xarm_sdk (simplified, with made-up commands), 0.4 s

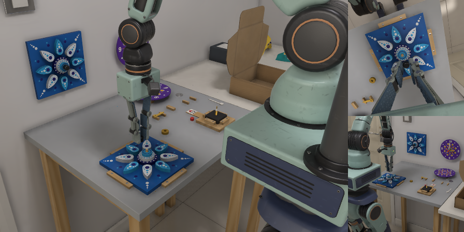R 411 94 94, 1 0 -100, 0 100 0, 17. Camera -173 578 562, 60 -64 -48, -72 -70 2
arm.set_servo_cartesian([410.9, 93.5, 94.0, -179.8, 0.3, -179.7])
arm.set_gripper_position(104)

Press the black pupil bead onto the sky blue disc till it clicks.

arm.set_servo_cartesian([393.9, 85.6, 80.8, -180.0, -0.1, -179.7])
arm.set_gripper_position(61)
